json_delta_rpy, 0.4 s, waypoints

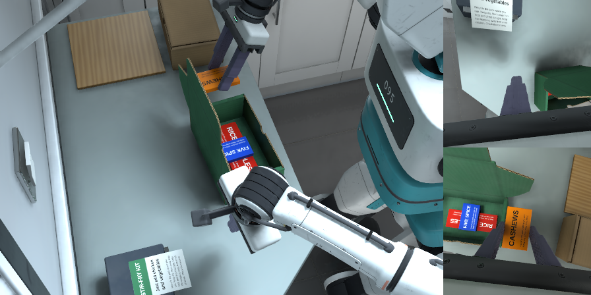R 450 -188 1037, 37 7 -92, 20 -98 0, 54. L 476 182 1031, 7 -33 -94, 29 -89 34, 0. Base. Camera 577 657 1931, -9 -58 -81, -99 15 0

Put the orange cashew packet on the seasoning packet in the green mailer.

{"right": {"position": {"x": -9.6, "y": 141.8, "z": -11.5}, "rotation": {"roll": 0.3, "pitch": 0.3, "yaw": 0.3}, "grip": 0.41}, "left": {"position": {"x": -0.1, "y": -0.1, "z": 0.3}}, "base": {"forward": 0.1, "left": 0.0, "turn_left": 0.0}}
